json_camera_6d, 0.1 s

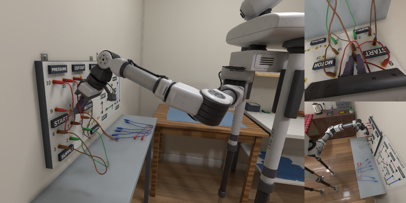R -282 31 640, -60 75 26, -14 22 -97, 10. Base. Camera 1247, 6 -97 -24
{"arm": {"position": [-0.282, 0.031, 0.640], "rotation": [0.784, 0.620, 0.027, -0.141, 0.221, -0.965], "gripper": 0.010}, "base": [0.000, 0.000, 0.000]}

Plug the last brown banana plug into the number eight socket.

{"arm": {"position": [-0.286, 0.030, 0.640], "rotation": [0.783, 0.621, 0.027, -0.141, 0.220, -0.965], "gripper": 0.000}, "base": [0.000, 0.000, 0.000]}
